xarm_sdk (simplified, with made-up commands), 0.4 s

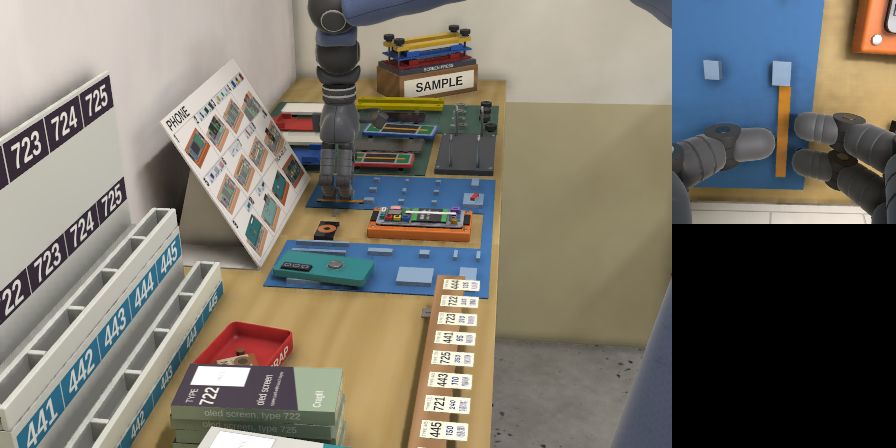R 951 -315 17, -1 2 -100, -56 83 2, 13, tips 0 -18 158, 15 17 160, -15 17 160. Camera -144 774 657, 65 -64 -41, -71 -70 -4
arm.set_servo_cartesian([950.7, -315.5, 17.4, 178.8, 0.0, -146.2])
arm.set_gripper_position(72)
arm.move_thumb(0.0, -18.4, 158.3)
arm.move_index(15.2, 16.7, 159.8)
arm.move_middle(-15.2, 17.4, 159.9)

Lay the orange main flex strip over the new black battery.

arm.set_servo_cartesian([949.9, -316.8, 1.9, 178.8, -0.1, -146.2])
arm.set_gripper_position(73)
arm.move_thumb(0.0, -18.7, 158.1)
arm.move_index(15.2, 16.9, 160.0)
arm.move_middle(-15.2, 18.3, 160.0)
